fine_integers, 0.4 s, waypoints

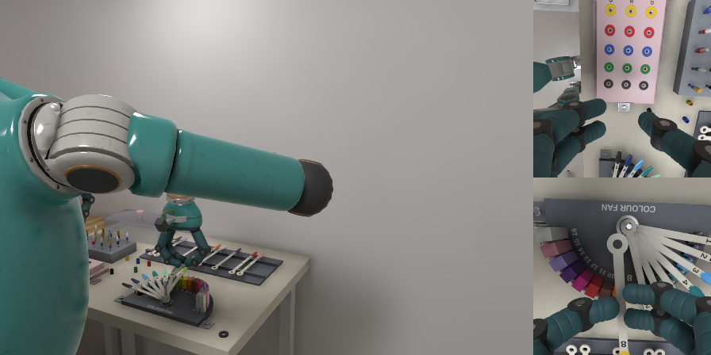R 335 -195 71, -1 -2 -100, 7 100 -2, 2, tips 0 -11 130, 12 9 131, -12 9 131. L 331 79 143, 0 1 -100, 99 -16 0, 29, tips 0 24 146, 12 -22 147, -12 -22 147. Base. Camera -436 -586 474, 94 25 -23, 26 -96 1
33490,-19512,7102,-1164,-31290,314,221,0,-1076,12961,1152,854,13076,-1152,856,13077,33099,7915,14280,-23940,-20274,-135,2903,0,2368,14571,1151,-2246,14663,-1152,-2246,14662,0,0,0

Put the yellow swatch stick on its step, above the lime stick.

32348,-18373,6702,-1174,-31238,284,1,0,-775,12763,1152,607,12951,-1152,551,12936,33020,7871,14297,-23942,-20275,-136,2816,0,2431,14514,1151,-2237,14681,-1151,-2237,14681,-35,-1,0
